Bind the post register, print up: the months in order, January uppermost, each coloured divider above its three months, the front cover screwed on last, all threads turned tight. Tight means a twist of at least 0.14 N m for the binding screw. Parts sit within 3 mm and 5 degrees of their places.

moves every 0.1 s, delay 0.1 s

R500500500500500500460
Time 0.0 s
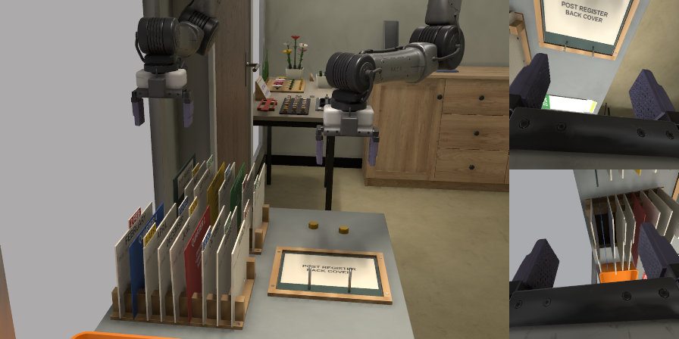C519 R452575529500600500600500491094e462534610 L547591513500600500600500491094e605539570

R501500492500500500460 L501499498500503500500
R504500480500500500460 L503498496500508500500
R507499467500501500500 L504497493500512501500
R509498459500501500460 L505496492500516501500
R510498454499501500460 L506495491500518500500
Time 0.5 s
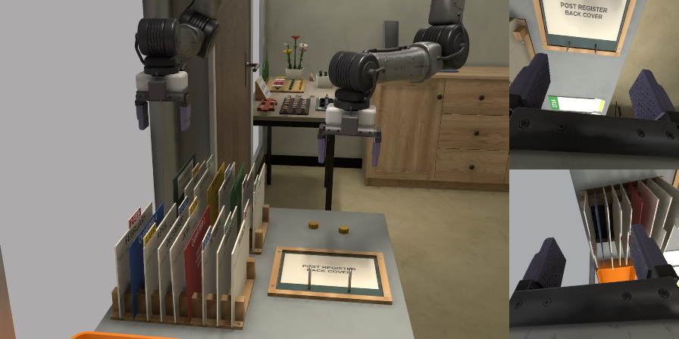C519 R454575519500600500600500490072e462534602 L548590511499600500597501478094e607539568

R511498451499501500460 L507494489500518500500
R511497451500501500460 L508494489500519500500
R511496453500501500464 L508493488500519500500
R509497459 L508493488500519500500
R508498467500501500500 L507492488499519500500
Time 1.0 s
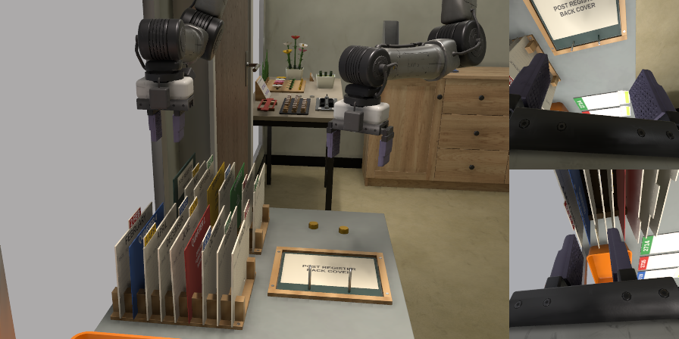C519 R460574493500600500599500488027e467533577 L552586505499600500583500445094e613537560

R505498479 L508492488499519500500
L509492488500519500500
L509492488500519500500
R501501501 L509492489499519500500
L509491488499519500500
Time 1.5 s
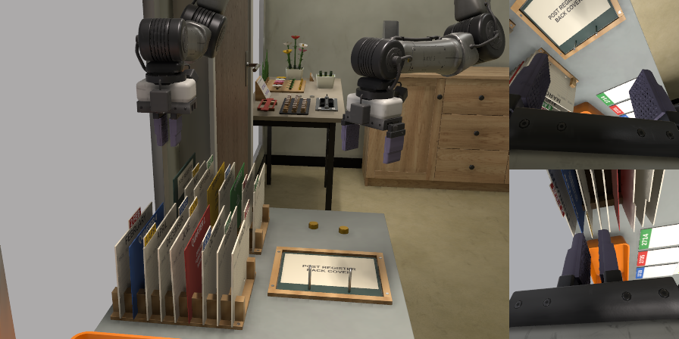C519 R462573486500600500599500488013e469530567 L556582498499600499558500419094e619534552

R500500500 L509491488500519500500
L509491489500519499500
L509491490500519499500
L509491490500519500500
L509491490500519500500
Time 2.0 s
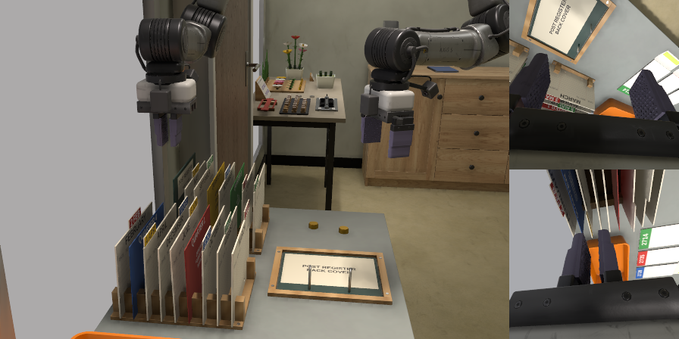C519 R462573486500600500599500488013e469530567 L562577492500600499525499403094e625529544

L509492492500518499500
L508493493501517499500
L507494494501515500500
L506495495501512500500
L504497497501508500500
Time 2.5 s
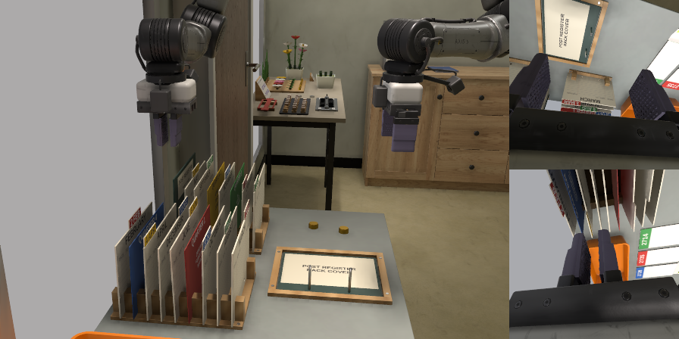C519 R462573486500600500599500488013e469530567 L566573488500600500493500400094e631525538

hold
hold
hold
R500502500 L500502500
R500508500e502508500 L500507500e501507499
R500515500e502517500 L500515500e501516499
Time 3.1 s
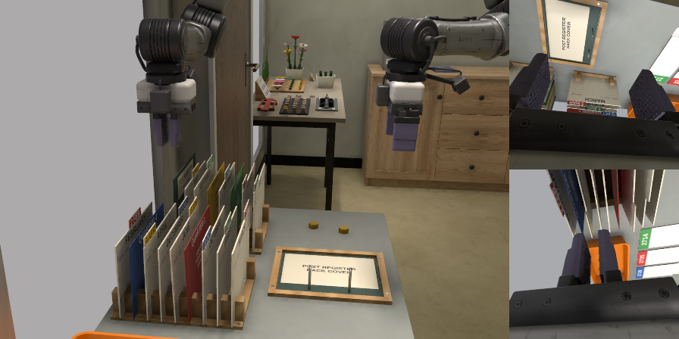C519 R462573486500600500599500488013e469530567 L567573488500600500488500401094e631524537

R501522501e500522500 L500522501e501521500
R500526500e500521500 L500526500e500522501
R499525500e501521500 L500525500e499522501
R500521500e500521500 L500521500e500521501
R500520500e500521500 L500521500e500521500
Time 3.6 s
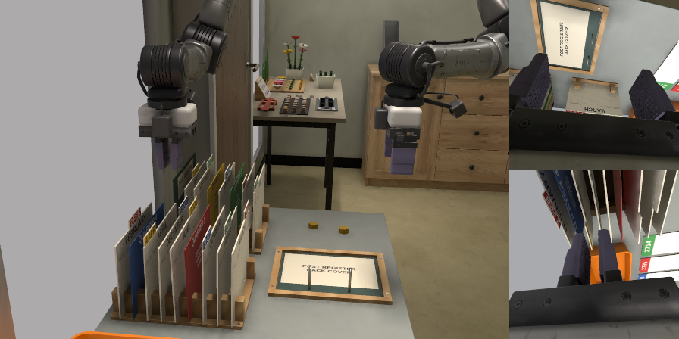C519 R462585486500600500599500488013e470541567 L567585488500600501488501401094e631534537

R500520500e500521500 L500520500e501520500
R500520500e500520500 L500520500e500520500
R500519500e500520500 L500519499e500520500
R500520500e500520500 L500520500e500520500
R500518500e500520500 L500518500e501520500
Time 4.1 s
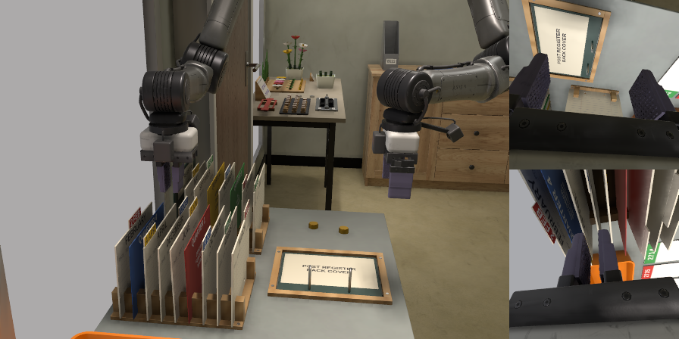C519 R462596486500600500599500488013e470552567 L567596488500600500489500401094e631545537

R500513500e499519500 L500513500e502519499
hold
hold
R500500499
hold
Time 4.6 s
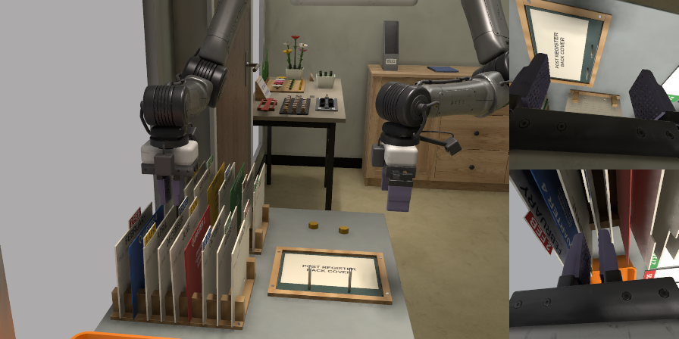C519 R462602486500600500599500488013e470559567 L567601488500600500489500401094e632552537

hold
R500517501
R500533501
R501537502
R500530500
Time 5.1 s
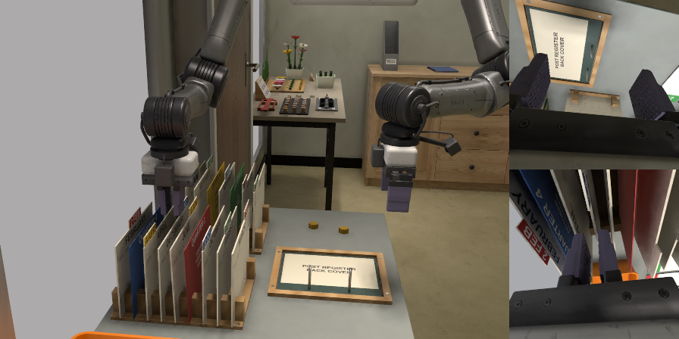C519 R462609486500600500599500488013e471559567 L566601488500600500488500401094e632552537

R500520499
R500512500
R500506501
R500502500
hold
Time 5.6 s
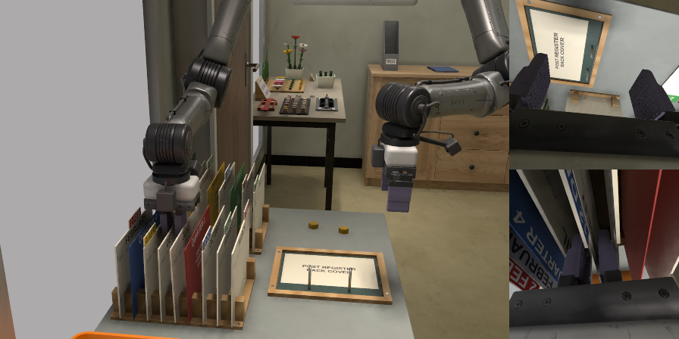C519 R462619486500600500599500488013e472559566 L567601488500600500488500401094e632552537

hold
R500500501500500500487
hold
hold
hold
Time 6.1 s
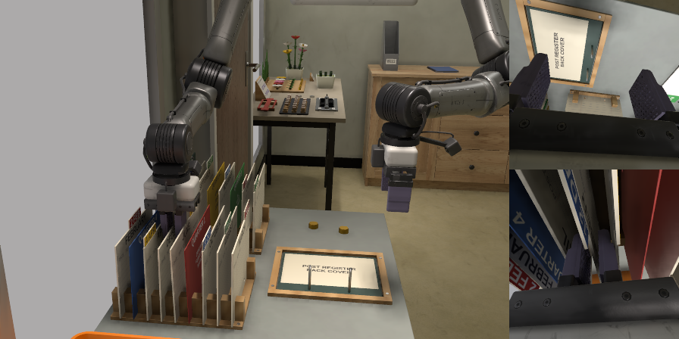C519 R462619486500600500599500488013e472559566 L567601488500600500489500401094e632552537

hold
hold
R500498499
R500490499498500501500
R500478499496500501500
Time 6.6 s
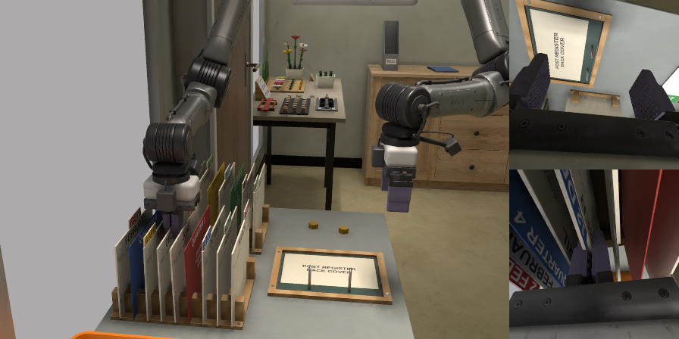C519 R462618486500600500599500488002e472559566 L567601488500600500489500401094e632552537

R500466499492500501500
R499456497489500501500
R498450496487502502500
R496447494485504502500
R497446493484505502500
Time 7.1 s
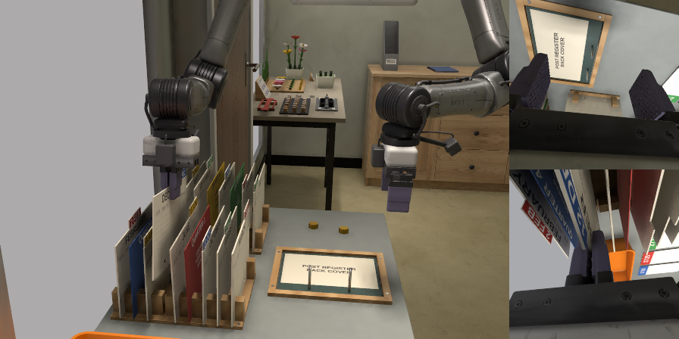C519 R461596485497598481599501486002e469561574 L567601488500600500489500401094e632552537

R497446494484505502500
R500448495484505502500
R505453497484506501500
R514460499485506497500
R522467500485505494500
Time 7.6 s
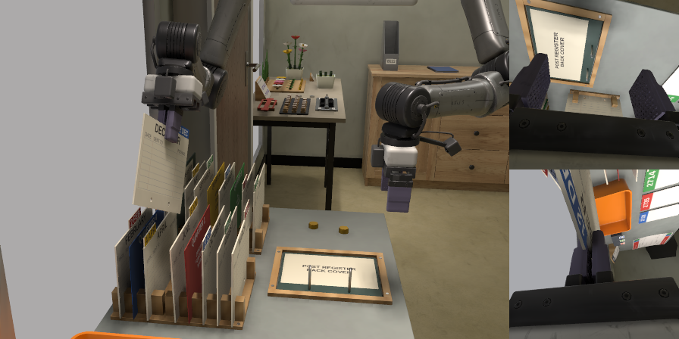C519 R462569483491588453597497476002e469562578 L566601488500600500489500401094e632552537

R529476500485504492500
R533485502486504490500
R538495503487503489500
R541502503487502488500
R542509504487502487500
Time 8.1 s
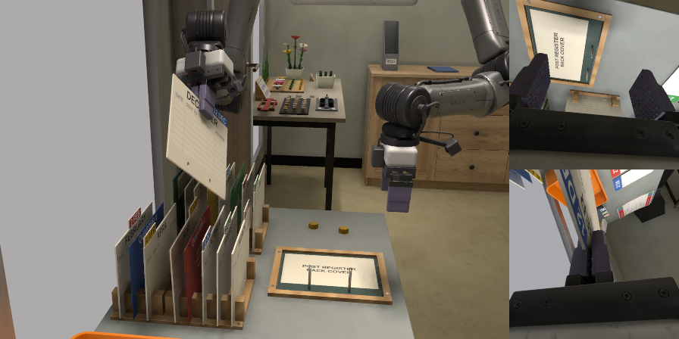C519 R480560483501573432592473473002e482567584 L566601488500600500489500401094e632552537

R542514506488502486500
R542520507488501485500
R541525508488501484500
R539530510489501484500e535500537
R538533511489502484500e531498535
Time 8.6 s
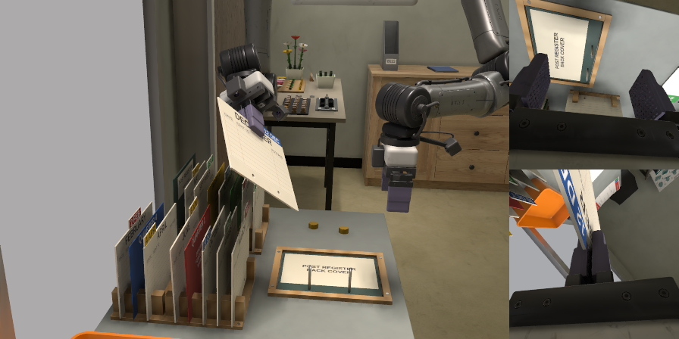C519 R502570487517554417580443479002e502571600 L567601488500600500489500401094e632552537

R536535512490504484500e523496534
R533537514491505484500e515495530
R532539516492506484500
R530540517493507484500
R527541518495509484500
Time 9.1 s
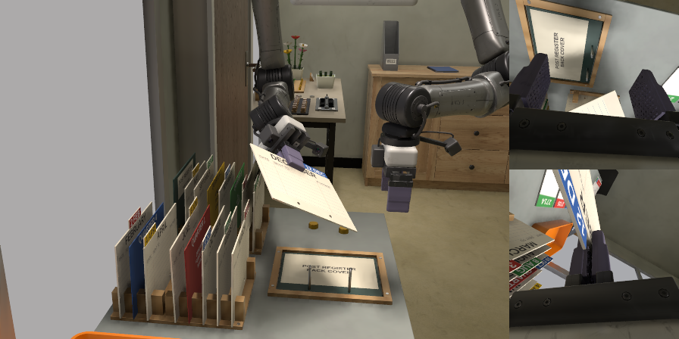C519 R521590495522532408557419485002e514569617 L567601488500600500489500401094e632552537

R525541519497511485500
R523541520498512485500
R522540521498512485500
R518538521498513486500
R516536520499513487500
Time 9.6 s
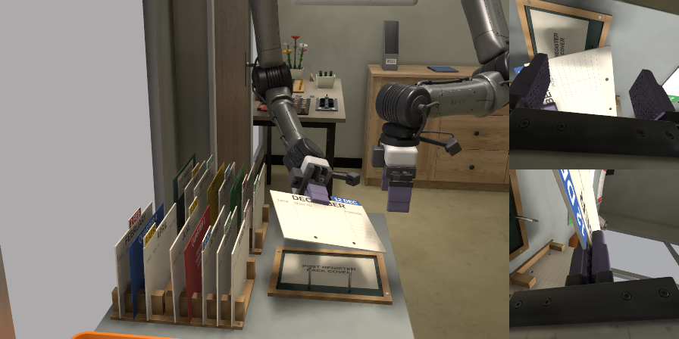C519 R534613506509523403527406481002e512568623 L567601488500600500489500401094e632552537

R515533519499513487500
R513528517499513488500
R510523514499512490500
R507517511499509492500
R504509506500505495500
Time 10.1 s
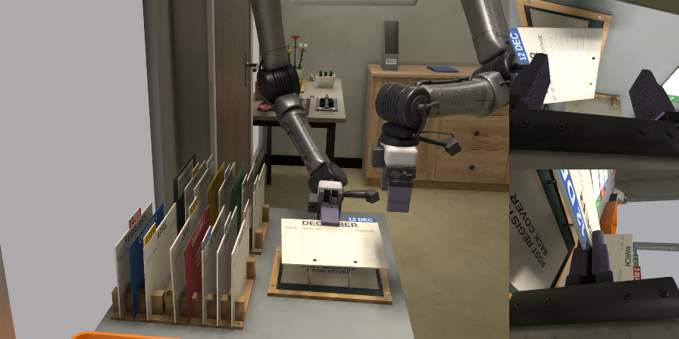C519 R541629515491521403501402479002e515569618 L567601488500600500488500401094e632552537

hold
hold
hold
R499500500500503501500
R499499501500506501500
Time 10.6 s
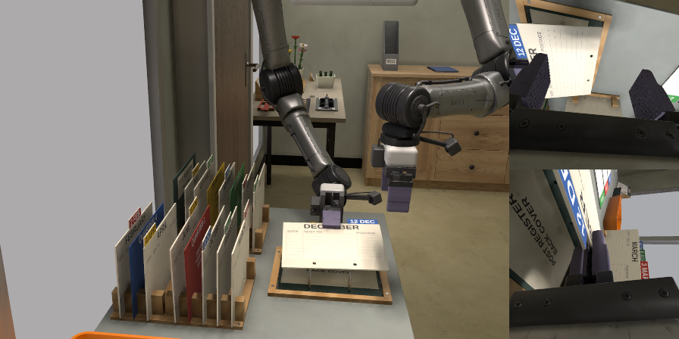C519 R542630516488521403498402479002e517569617 L566601488500600500489500401094e632552537

R500499501500505501500
hold
hold
hold
R500503499
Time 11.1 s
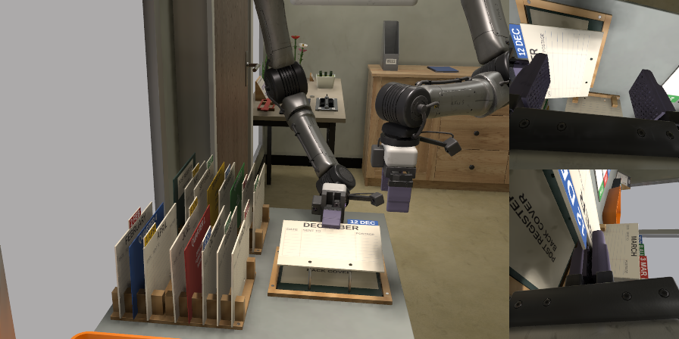C519 R541630517482521404498402479002e520568617 L566601488500600500489500401094e632552537

R500506498
R500511499
R500514500
R500518499502500500500
R500519499503500499500
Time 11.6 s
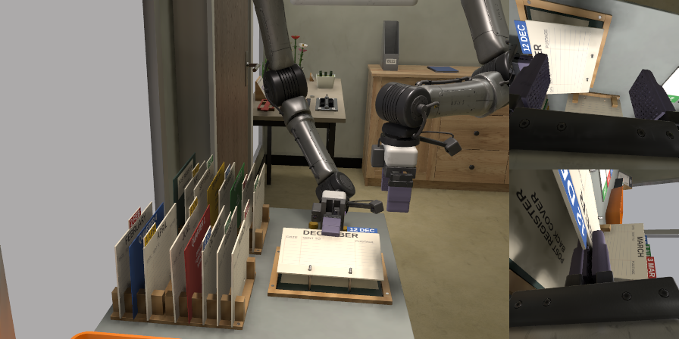C519 R541635516482522404498402479002e520569612 L567601488500600500489500401094e632552537

R500516499503500499500
R500513500503500500500
R500507500
R500502500
hold
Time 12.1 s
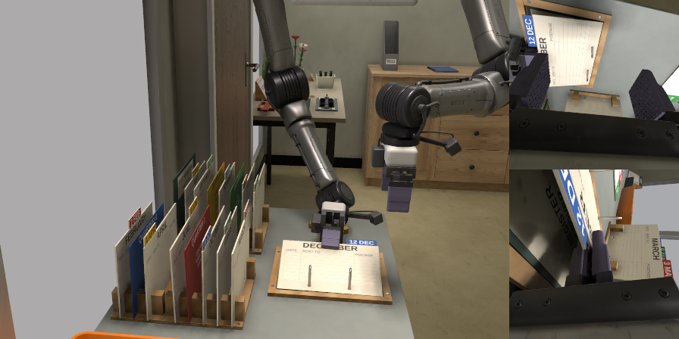C519 R541642516482526405497403474002e520569606 L567601488500600500489500401094e632552537

hold
R500500500500500500530
hold
hold
hold
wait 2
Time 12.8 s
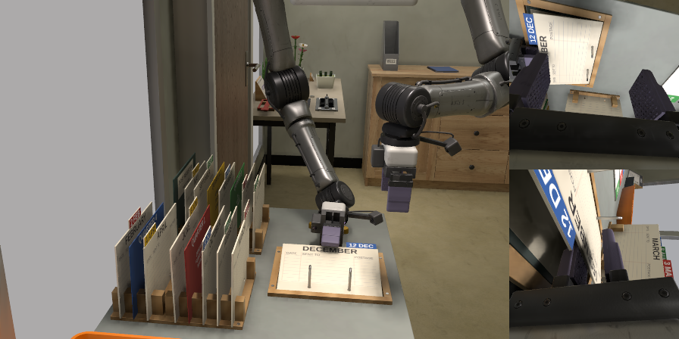C519 R541642516482526405497403474025e520569606 L567601488500600500489500401094e632552537

hold
hold
R500500503500500500516
R501500510
R503500520
R504499528
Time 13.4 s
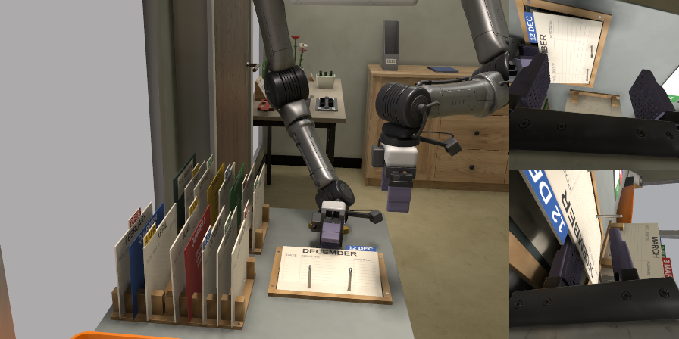C519 R542642519482526405497403474038e520569607 L566601488500600500489500401094e632552537

R503497529501498501500
R502496526503494504500
R502495522505490507465
R502494518506488508500
R500493515506487509500
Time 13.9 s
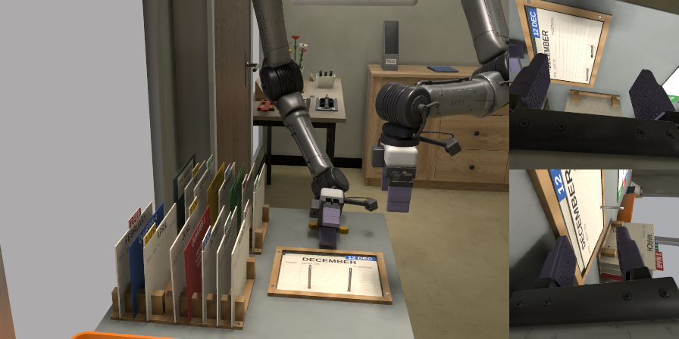C519 R543640533491531405507405469048e518567623 L567601488500600500489500401094e632552537

R499491512506486510500
R498490511507485511500
R497489509507485511500
R495488507506486511500
R494488505506486511500
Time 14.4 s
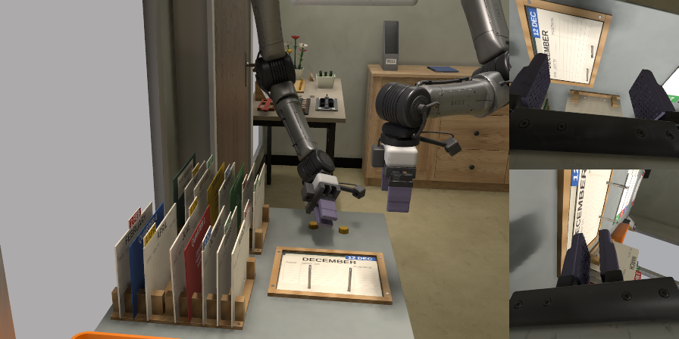C519 R542635539509542410535414463013e514563637 L567601488500600500489500401094e632552537

R493487504506485510500
R492486503506485510500
R490486503506486511500
R489486502506486511500
R486485501507486511500
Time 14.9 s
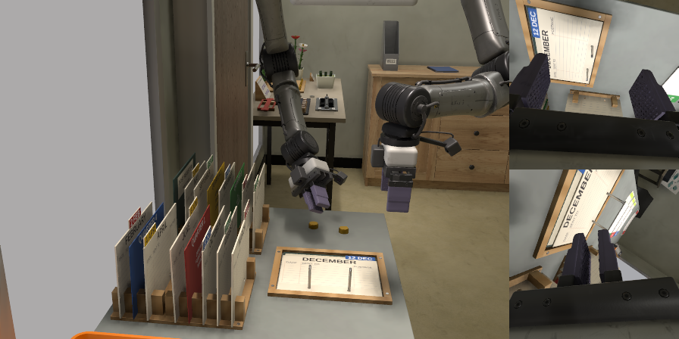C519 R537627541522555420561428467013e518559646 L567601488500600500488500401094e632552537

R482485501507486511500
R482484502508487511500
R481483502509488512500
R480482503510490513500
R479480505511491513500
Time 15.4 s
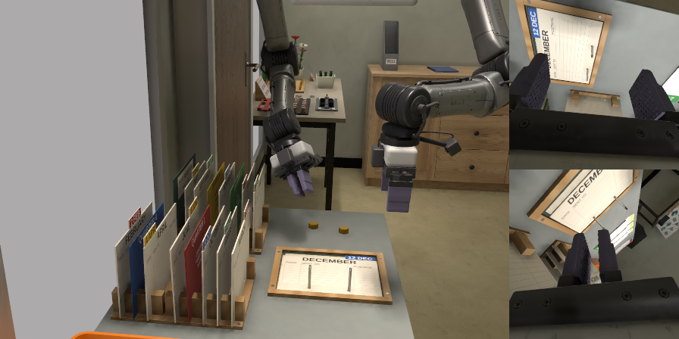C519 R528618542526572436582448475013e518557648 L567601488500600500488500401094e632552537

R478479507512493513500
R476478508513495513500
R475479509514496512500
R472480510515496511500e495506491
R466483511516496510500e487509488
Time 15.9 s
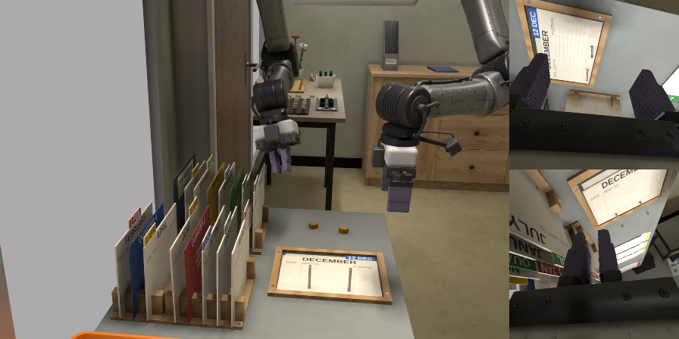C519 R515607546513590458594475476013e519558647 L567601488500600500489500401094e632552537

R461488512517495509500e477511486
R457493513517494508500e469512486
R455497514517493507500
R458500514516493504500
R463502512514494502500
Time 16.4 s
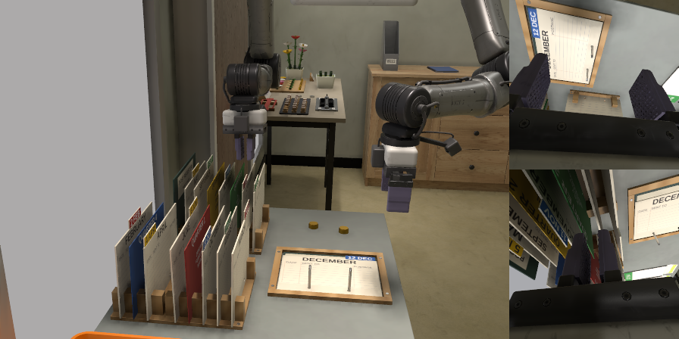C519 R492602553501599488598497483013e505563640 L567601488500600500488500401094e632552537

R475511508510495501500
R489526504
R499534501
R501532501
R500525500500500501500
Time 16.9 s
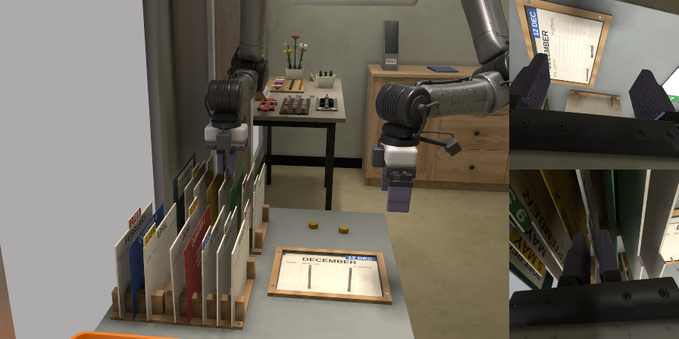C519 R484613556500600500599500488013e496564637 L567601488500600500489500401094e632552537

R500517500
R501509500
hold
hold
hold
R500500500500500500487
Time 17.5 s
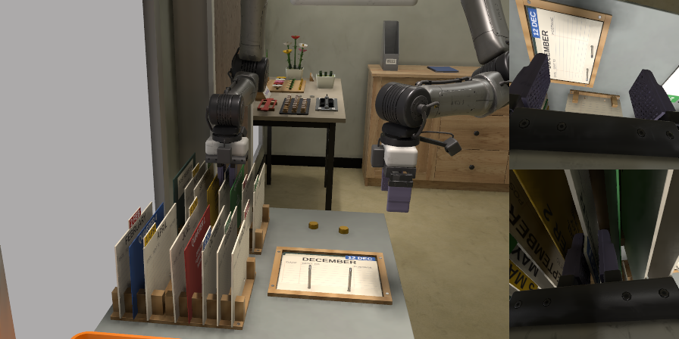C519 R484619557499600500599501488013e496564637 L567601488500600500489500401094e632552537

hold
hold
hold
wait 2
R500494499499500500500
R500484499497500500500
